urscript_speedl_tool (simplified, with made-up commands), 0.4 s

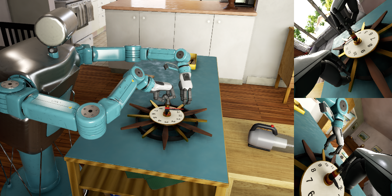R 100 544 987, 30 95 10, 91 -31 28, 0, tips 21 44 81, 20 48 125, 6 43 74. L 191 592 1100, 0 100 0, -21 0 98, 25, tips 16 -27 124, 21 -66 125, 4 -66 125. Base. Camera 655, 1 47 88, 100 -1 0

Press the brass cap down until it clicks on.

right: speedl(in_tool([0.005, 0.017, -0.036, 0.00, 0.00, 0.00]), a=5)
right: rq_move(255)
right: set_thumb([0.000, 0.000, 0.000])
right: set_index([0.000, 0.000, 0.000])
right: set_middle([0.000, 0.000, 0.000])
left: speedl(in_tool([0.000, 0.000, 0.000, 0.00, 0.00, 0.00]), a=5)
left: rq_move(190)
left: set_thumb([0.000, 0.000, 0.000])
left: set_index([0.000, 0.000, 0.000])
left: set_middle([0.000, 0.000, 0.000])
set_base([0.000, 0.000, 0.000])
